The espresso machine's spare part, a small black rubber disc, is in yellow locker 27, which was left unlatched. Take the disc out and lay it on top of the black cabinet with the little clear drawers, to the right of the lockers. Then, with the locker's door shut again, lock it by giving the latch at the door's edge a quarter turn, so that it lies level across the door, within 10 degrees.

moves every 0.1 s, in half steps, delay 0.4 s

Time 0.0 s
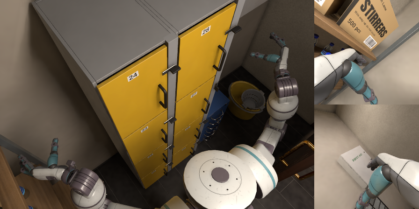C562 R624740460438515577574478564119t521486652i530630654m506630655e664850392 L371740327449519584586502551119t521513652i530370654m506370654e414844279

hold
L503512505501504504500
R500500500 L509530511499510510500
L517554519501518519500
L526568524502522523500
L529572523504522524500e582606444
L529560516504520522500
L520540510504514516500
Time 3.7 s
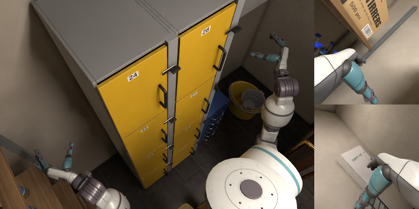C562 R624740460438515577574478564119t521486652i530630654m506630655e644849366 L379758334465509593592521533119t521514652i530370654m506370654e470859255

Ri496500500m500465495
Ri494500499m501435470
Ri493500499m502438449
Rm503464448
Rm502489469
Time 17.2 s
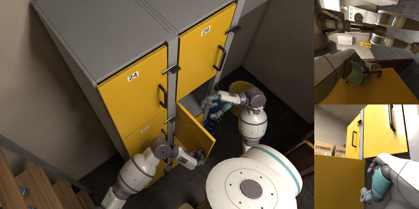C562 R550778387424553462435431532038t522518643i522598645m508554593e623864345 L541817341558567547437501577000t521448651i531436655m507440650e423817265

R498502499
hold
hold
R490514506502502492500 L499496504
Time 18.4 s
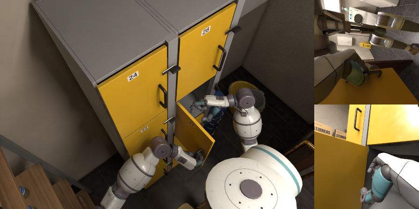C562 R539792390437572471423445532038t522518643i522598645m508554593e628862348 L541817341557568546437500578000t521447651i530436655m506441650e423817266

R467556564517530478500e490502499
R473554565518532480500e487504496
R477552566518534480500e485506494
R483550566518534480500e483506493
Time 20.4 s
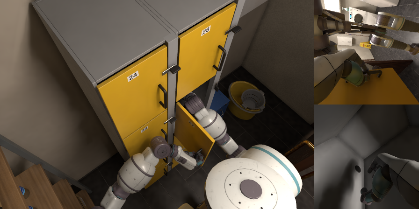C562 R530840454520591536461474588038t522518643i522598645m508554593e604862355 L541817341557568546437500577000t521447651i529436655m507441650e423817266

R453510562484526498500e420450563
R450506550485518502500 Li499527487
R454500543489512503500
R464500531491508504500
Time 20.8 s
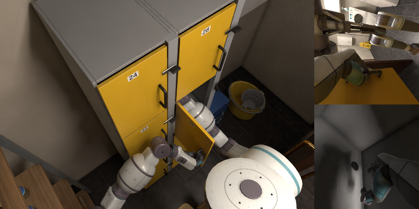C562 R528845464536590524478483596038t522518643i522598645m508554593e593856365 L541817341557568546437500577000t521448651i529436655m507441650e423817266

R474500524495506505500
R486500513497502503500
R495500505
hold
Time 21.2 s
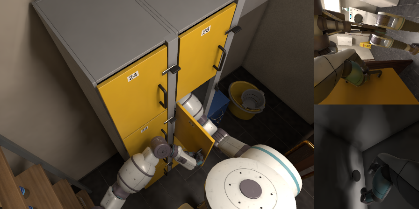C562 R518846474539592507493495600038t522518643i522598645m508554593e575845376 L541817341557568546437500577000t521447651i530436655m507441650e423817266

hold
hold
hold
R501500502
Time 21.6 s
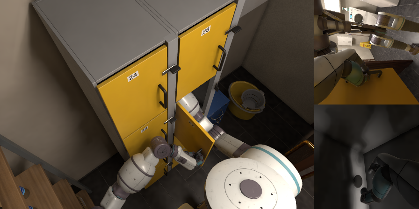C562 R515846476538592504495498600038t522518643i522598645m508554593e573844377 L541817341557568546437501577000t521448651i530436655m507441650e423817266

R501502502
hold
hold
hold
R497514497
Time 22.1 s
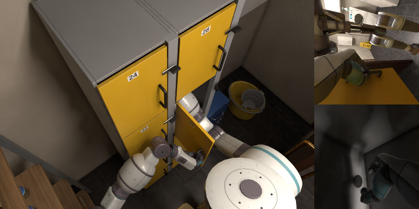C562 R515846476538592505494497600038t522518643i522598645m508554593e573844377 L541817341557568546437501577000t521448651i530436655m507441650e423817266

R495528495
R497536495
R498530499
R499524502 Li498528486m500498503
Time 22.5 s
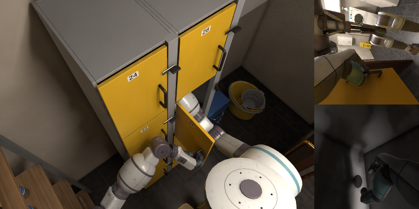C562 R515847476538592505494497600038t522518643i522598645m508554593e573844377 L541817341557568546437501577000t521448651i530436655m507441650e423817266

R499520502
hold
hold
hold
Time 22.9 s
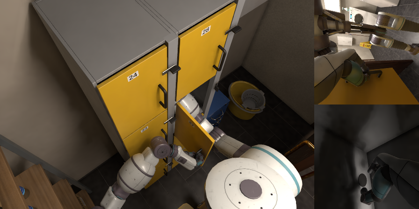C562 R515853476538592505494497600038t522518643i522598645m508554593e574846375 L541817341557568546437501577000t521448651i530436655m507441650e423817266

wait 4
R498500499
hold
hold
hold
R499506502
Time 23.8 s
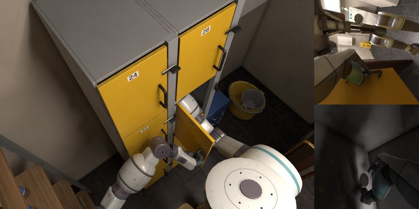C562 R515854476538592505494497600038t522518643i522598645m508554593e574846374 L541817341557568546437501577000t521448651i530436655m507441650e423817266

R499508502
R500508500
hold
hold
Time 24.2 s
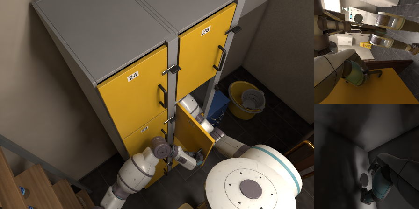C562 R515855476538592505494497600038t522518643i522598645m508554593e574846374 L541817341557568546437501577000t521448651i530436655m507441650e423817266

R499506502t502503493i501497494
R499508502t502505491i502495492
R500510500t502505492i502496492 Lt504471487i498529485m499497503
R500506500t500502500i500499500m500500499
R500504500t500503500i500497500m500499496
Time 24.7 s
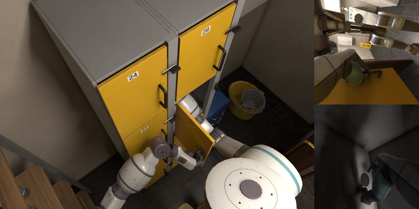C562 R515855476538592504494498600036t522519642i523597643m508554593e574846374 L541817341557568546437501577000t521448651i530436655m507441650e423817266

R499502502t500500499i499500500m501500500
Rt500500501i500498498m501500500
Rt500501501i500498498m500500497
Rt500500498i500500498m499500501
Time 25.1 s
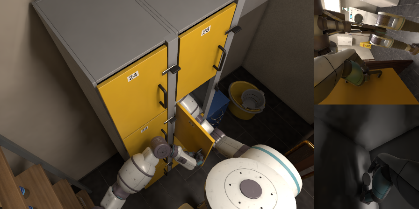C562 R515857476538592505494497600029t524524636i524593638m508554592e574847373 L541817341557568546437501577000t521448652i530436655m506441650e423817266

R500502500t500503497i500498499
R500504500i501495500
R500504500i501495500
R499504502t501504500i500501500
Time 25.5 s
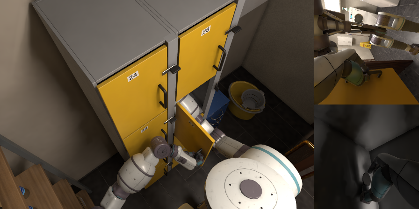C562 R515857476538592505494497600027t524525635i525590635m509554590e574847373 L541817341557568546437501577000t521448652i530436655m506441650e423817266

hold
hold
R500498500t501503500
R500492500
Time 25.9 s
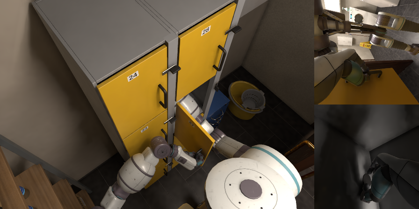C562 R515857476538592505494497600022t524528633i525586635m508554593e575847373 L541817341557568546437501577000t521448652i530436655m506441650e423817266

R499484502t500502500
R499480502t500502500
R499480502
R500482500t500502500
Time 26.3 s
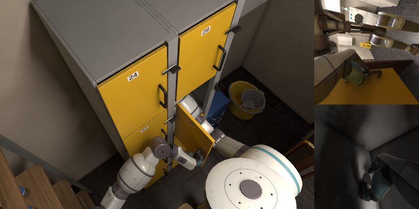C562 R515857475538592504494497600020t524531633i525590635m508554593e574847373 L541817341557568546437501577000t521448652i530436655m506441650e423817266

R500482500
R500482500 Li498530485m500496504
Rt500501500
R499496502
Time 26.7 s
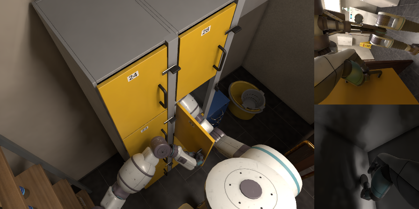C562 R515853476538592505494497600018t524533633i525590635m508554593e574846374 L541817341557568546437501577000t521448652i530436655m506441650e423817266

hold
Rt500501500
hold
hold
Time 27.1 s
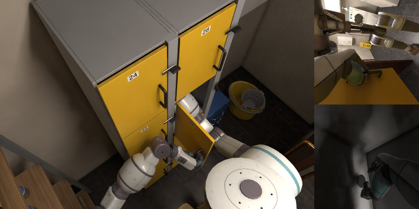C562 R515850476538592505494497600017t525535633i525590635m508554593e573845375 L541817341557568546437501577000t521448652i530436655m506441650e423817266

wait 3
Rt500497500i500498500
Ri500499500
Rt499500500i500496500
Rt500503500i501495500
Rt500503500 Lt505471486i498531484
Ri501495500
Ri500495500
Rt500501500i500495500
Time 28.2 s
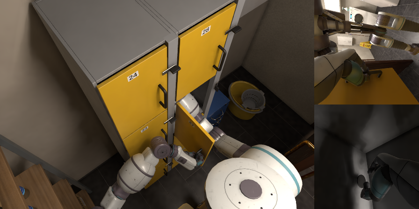C562 R515850476538592505494497600017t524533633i525587635m508554593e573845375 L541817341557568546436501577000t521448652i530436655m507441651e423817266

Rt500501500i500495500
Rt500502500i501495500
Rt500503500i501495500
Ri501495500
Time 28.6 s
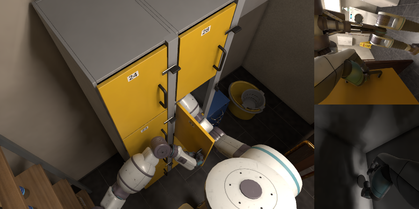C562 R515850476538592505494497600011t524536633i526581635m508554593e573845375 L541817341557568546436501577000t521448652i530436655m507441650e423817266

Rt500503500i500495500 Lm499495504
Rt500503500i500495500
Rt500504500i500495500
Rt500504500i501495500
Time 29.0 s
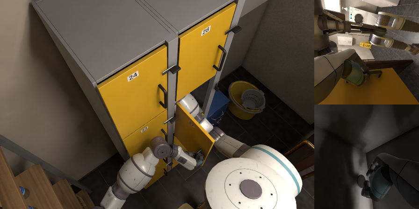C562 R515850476538592505494497600006t524538633i527575635m508554593e573845375 L541817341557568546436501577000t521448652i530436655m507441650e423817266

Rt500504500i501496500
Rt500499500i499506500
Rt500495500i499511500
Rt500491500i498513500
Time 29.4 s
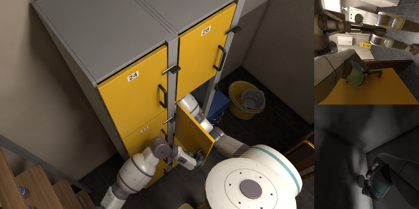C562 R515850476538592505494497600000t524542633i527569635m508554593e573845375 L541817341557568546436501577000t521448652i530436655m506441650e423817266

Rt500490500i499511500
Rt500489501i498511500
Rt500489501i499511500 Li498532483m500494505
Rt499489503i498511503
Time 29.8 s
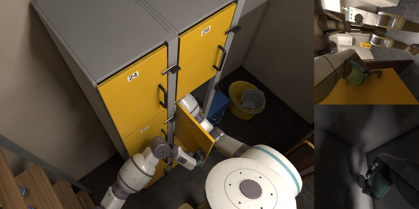C562 R515850476538592505494497600001t524542634i527573635m508554593e573845375 L541817341557568546437501577000t521448652i530436655m506441650e423817266

Rt497489508i497510508
Rt497493507i498507508
Ri499504505
Rt499499502
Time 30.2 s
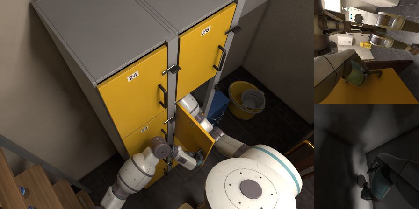C562 R515850476538592505494497600023t524528634i525589636m508554593e573845375 L541817341557568546437501577000t521448652i530436655m506441650e423817266

hold
Rt501499501
hold
R502502501
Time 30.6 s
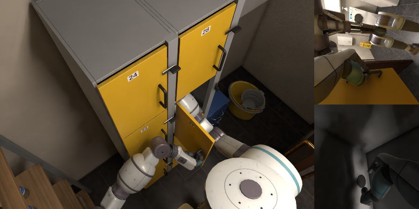C562 R515850476538592505494497600037t521519642i523598644m508554593e573845375 L541817341557568546436501577000t521448652i530436655m507441651e423817266

hold
hold
R501502502
hold
R502502501
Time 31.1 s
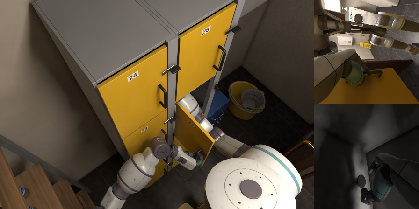C562 R515850476538592505494497600038t522518643i523599644m508554593e573845375 L541817341557568546436501577000t521448652i530436655m507441651e423817266

hold
R502502501
hold
R501502502
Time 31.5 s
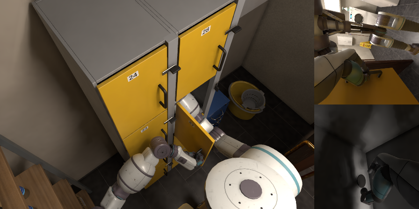C562 R515851476538592505494497600038t522518643i523599644m508554593e574845375 L541817341557568546436501577000t521448652i530436655m507441651e423817266

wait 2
R500502500 Lm499493506
R502508501
R502516501
R501520502
R499518502
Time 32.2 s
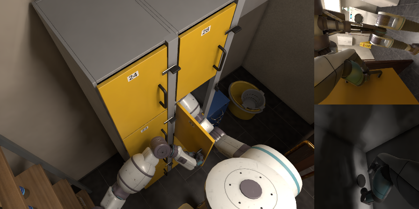C562 R516851476538592505494497600038t522518643i523599644m508554593e574846375 L541817341557568546436501577000t521448652i530436655m506441651e423817266

R500514500
R498510499
hold
hold
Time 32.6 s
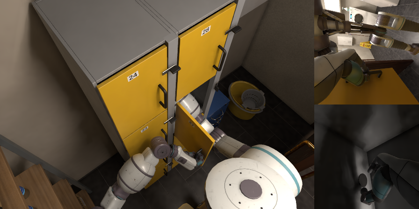C562 R516854476538592504494497600038t522518643i523599644m508554593e575846374 L541817341557568546437501577000t521448652i530436655m506441651e423817266

Rt501500500
hold
R500504500t502502497i501498497
R499506502t502505492i501495492
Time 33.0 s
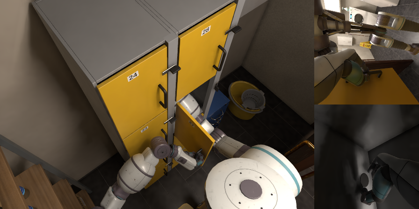C562 R516855476538592504494497600038t522518643i523599644m508554593e575847374 L541817341557568546437501577000t521448652i530436655m506441651e423817266

R499508502t502505492i502495492
R499508502t501503497i500499500
R500508500t500502500i500498500m500500498
Rt500500499i500499498m501500500
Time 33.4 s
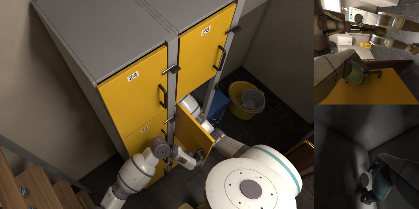C562 R516856476538592504494498600034t523520640i523596641m508554593e575847374 L541817341557568546437501577000t521448652i530436655m506441651e423817266

Rt500499501i500500499
Rt500502500i500498500m500500499
Rt500503499i500497499m500499496
Ri500498499
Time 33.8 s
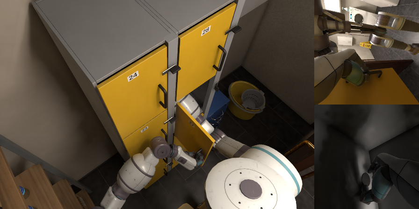C562 R516857476538592505494497600029t524524635i524592636m509554592e575847373 L541817341557568546437501577000t521448652i530436655m506441651e423817266

R499502502i500499499m500500496
R499504502t500498499i500497499m500501504
Rt500501499i501494499
R500504500t501502499i501494499
Rt501504500i501495500
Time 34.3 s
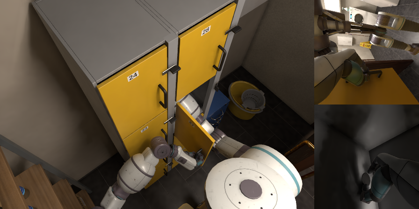C562 R516857476538592505494497600025t524526634i525590636m509553588e575847373 L541817341557568546437501577000t521448652i530436655m506441651e423817266

Rt500502499i500498499m500500499
Rt501504498i501496498m500500496
hold
Rm500500496
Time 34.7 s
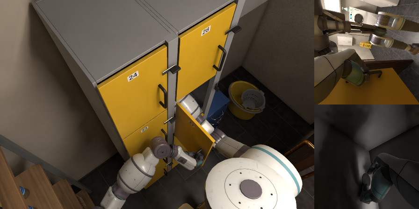C562 R516857476538592505494497600024t524526634i525587636m509554593e575847373 L541817341557568546437501577000t521448652i530436655m506441651e423817266

Rt500503499m500500496 Lt505471487m499491506
hold
Rt500502499m500500496
hold
R499498502m500500496
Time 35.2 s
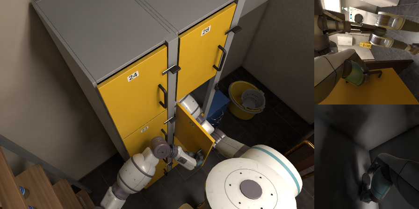C562 R516857476538592505494497600024t524527633i525588636m509555588e575847373 L541817341557568546437501577000t521448652i530436655m506441651e423817266

R499492502
R499486502e504494509
R500482500t500503500i500497500m500501499
R500480500t500503500
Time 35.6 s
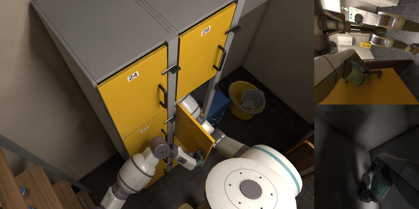C562 R516857476538592505494497600024t524527634i525588635m509555584e575847373 L541817341557568546436501577000t521448652i530436655m506441651e423817266

R500482500i500499501m500500512
R499482502t500504500i500497501
R499484502t499504501i500496501
R499490502t500504500i501496500
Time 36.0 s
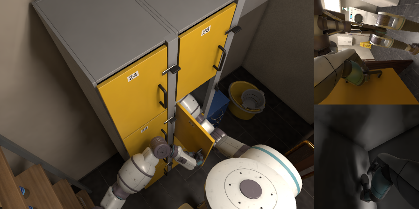C562 R516855476538592505494497600019t524529633i526583634m509555581e575847374 L541817341557568546436501577000t521448652i530436655m506441651e423817266

Rt500504500i501495500
Ri500495500
Rt500503500i500495500 L500500500500500500500
Rt500503500i500495500
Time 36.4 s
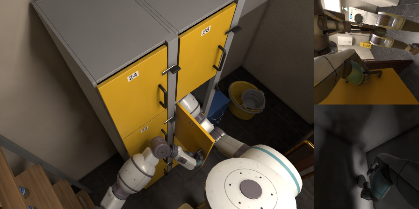C562 R516851476538592505494497600013t524534633i526579635m509555593e575845375 L541817341557568546436501577000t521448652i530436655m506441651e423817266

Rt500504500i501495500
Rt500504500i501495500 L499498502
Rt500504500i501495500
Rt500504500
